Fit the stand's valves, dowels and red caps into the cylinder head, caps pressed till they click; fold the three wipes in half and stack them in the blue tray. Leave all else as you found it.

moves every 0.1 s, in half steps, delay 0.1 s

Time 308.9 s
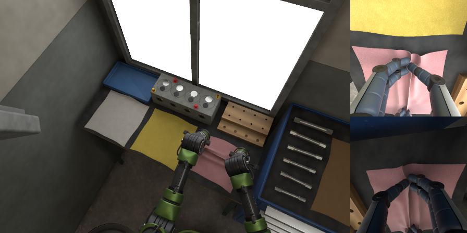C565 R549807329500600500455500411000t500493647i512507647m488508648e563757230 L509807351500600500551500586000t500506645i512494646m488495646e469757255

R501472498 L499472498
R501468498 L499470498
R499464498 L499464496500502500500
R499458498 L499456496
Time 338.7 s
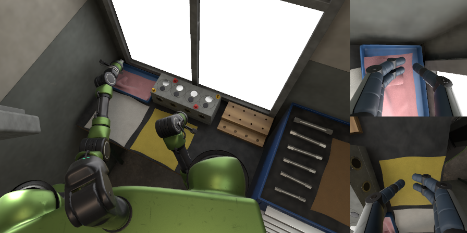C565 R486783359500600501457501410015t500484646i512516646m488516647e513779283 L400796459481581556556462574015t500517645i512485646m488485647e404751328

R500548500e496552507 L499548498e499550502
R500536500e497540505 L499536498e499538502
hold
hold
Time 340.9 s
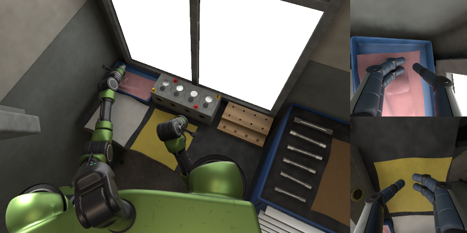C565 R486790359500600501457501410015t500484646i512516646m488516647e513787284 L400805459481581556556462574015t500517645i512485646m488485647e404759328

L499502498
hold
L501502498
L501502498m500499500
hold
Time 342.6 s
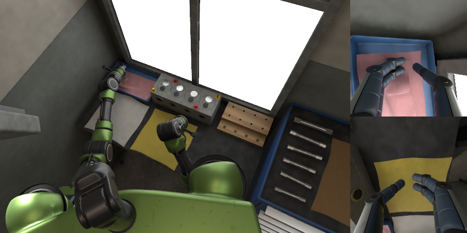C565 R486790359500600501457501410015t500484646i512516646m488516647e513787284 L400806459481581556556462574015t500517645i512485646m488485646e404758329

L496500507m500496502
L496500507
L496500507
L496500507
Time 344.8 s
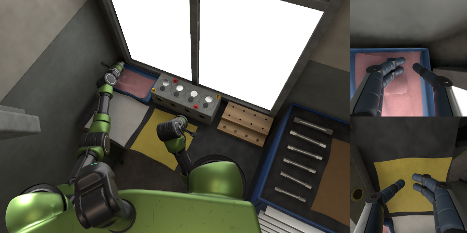C565 R486790359500600501457501410015t500484646i512516646m488516647e513787284 L397805465481581556556462574016t500517645i512485646m488483647e402750336

hold
Lm500501500
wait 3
L501490496
L501482496
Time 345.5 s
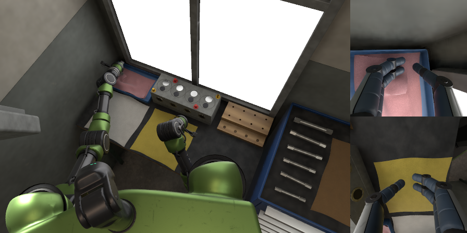C565 R486790359500600501457501410015t500484646i512516646m488516647e513787284 L397805465481581556556462574016t500517645i512485646m488484647e402749336

L500470494
L504464493
L513464488497500497500
L528468480492500492500
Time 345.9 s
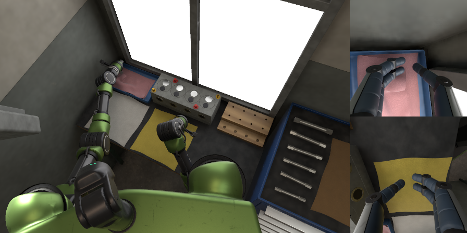C565 R486790359500600501457501410015t500484646i512516646m488516647e513787284 L397800465481581556556462574016t500517645i512485646m488484647e403752334

L551478468484496486500
L569486457478494481500
L576494453478494479500
L571500456480494480500
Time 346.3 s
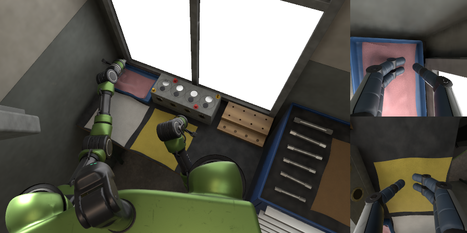C565 R486790359500600501457501410015t500484646i512516646m488516647e513787284 L406797459487587548551464578016t500517645i512485646m488484647e406755332

L555514465486496487500
L537520476
L526528483
L519528487
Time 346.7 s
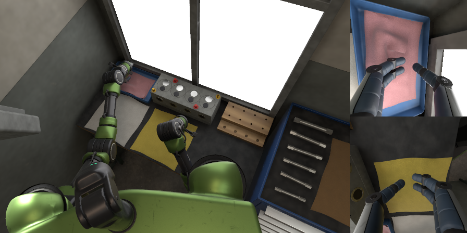C565 R486790359500600501457501410015t500484646i512516646m488516647e513787284 L416800453493591541547467582016t500517645i512485646m488484647e409758329

L514524490
L507518494
L503512497
L501510498
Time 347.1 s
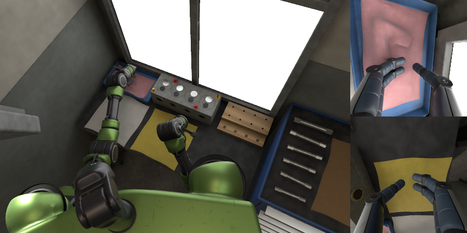C565 R486790359500600501457501410015t500484646i512516646m488516647e513787284 L418804452493591541547467582016t500517645i512485646m488484647e410758328

L499506498
L499504498
hold
hold
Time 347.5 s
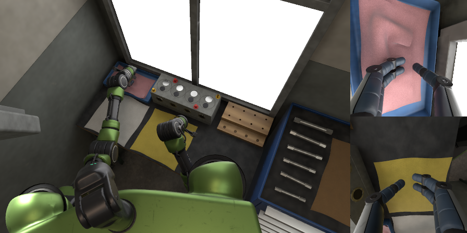C565 R486790359500600501457501410015t500484646i512516646m488516647e513787284 L418805452493591541547467582016t500517645i512485646m488484647e409758328

hold
L502498499
L504498501
L507498502
L509498504
L510498506
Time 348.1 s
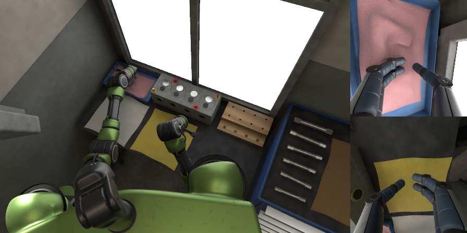C565 R486790359500600501457501410015t500484646i512516646m488516647e513787284 L418806453493591541547467582016t500517645i512485646m488484647e410758329

L510498506
L510498506
L510498506
L510498506
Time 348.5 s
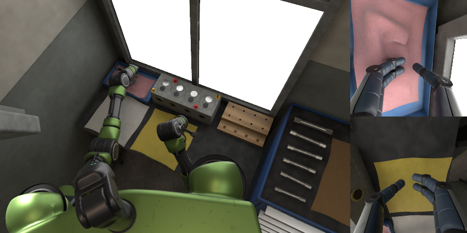C565 R486790359500600501457501410015t500484646i512516646m488516647e513787284 L420806454493591541547467582016t500517645i512485646m488484647e411756331

L510498506
L512496505500500500500
L512498505
L512498505
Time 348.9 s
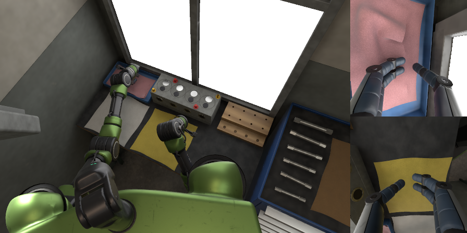C565 R486790359500600501457501410015t500484646i512516646m488516647e513787284 L422806455493591541547467582016t500517645i512485646m488484647e412754332

L510498506
L509498504
L507498504
L507498502
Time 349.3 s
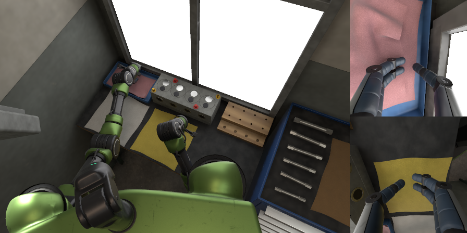C565 R486790359500600501457501410015t500484646i512516646m488516647e513787284 L424806457493591540547467582016t500517645i512485646m488484647e413752334

hold
hold
hold
L497492497
L495486495
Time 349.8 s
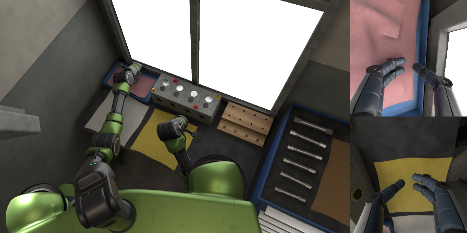C565 R486790359500600501457501410015t500484646i512516646m488516647e513787284 L425806457493591540547467582016t500517645i512485646m488484647e413752334

L486482493
L479482491
L466486488
L457492487
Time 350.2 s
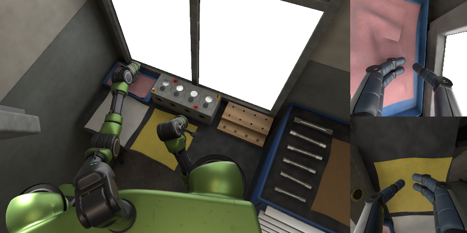C565 R486790359500600501457501410015t500484646i512516646m488516647e513787284 L422803456493591540547467582016t500517645i512485646m488484647e411754333

L460498488
L468504488
L481508491
L488510493
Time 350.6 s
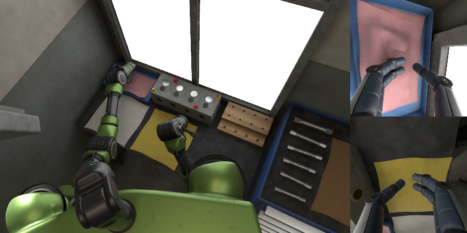C565 R486790359500600501457501410015t500484646i512516646m488516647e513787284 L416803455493591540547467582016t500517645i512485646m488484647e409756331

L493510496
L495510495
L497506497
hold
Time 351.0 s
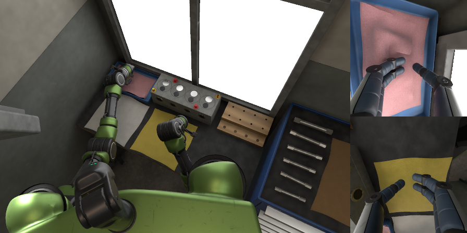C565 R486790359500600501457501410015t500484646i512516646m488516647e513787284 L414805454493591540547467582016t500517645i512485646m488484647e408756331

L499502498
hold
hold
hold
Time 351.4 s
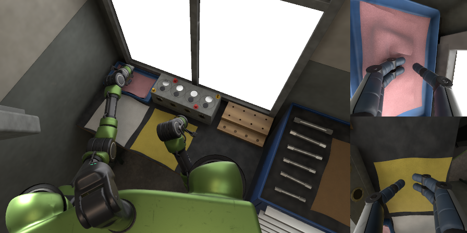C565 R486790359500600501457501410015t500484646i512516646m488516647e513787284 L414806454493591540547467582015t500517645i512485646m488485647e408756331

L504498499
L507498502500498500500
L509498504
L508498506
L508498506
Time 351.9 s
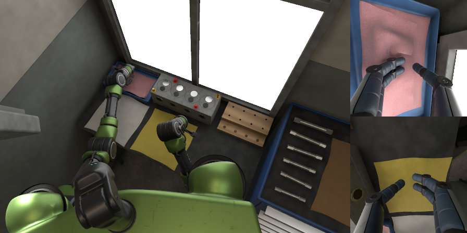C565 R486790359500600501457501410015t500484646i512516646m488516647e513787284 L415806455492591540546468582015t500517645i512485646m488485647e409755332

L508498506m500500499
L509498504
L509498504
Lm500499500
